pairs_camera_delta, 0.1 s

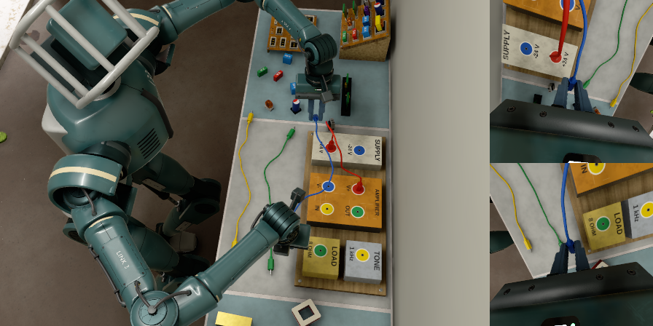R 98 189 1241, 13 35 93, 97 14 -18, 14. L 187 -126 1393, 4 68 74, -99 -5 10, 14. Base. Camera 2070, -5 -52 -85

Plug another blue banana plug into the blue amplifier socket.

R: position x=+9 y=-23 z=+9 rotation rx=+9.2 ry=+2.0 rz=-0.6 grip=-14 | L: position x=+16 y=+3 z=+4 rotation rx=-9.7 ry=-0.4 rz=+0.3 grip=-14 | base forward=+0 left=+0 turn_left=+0.0
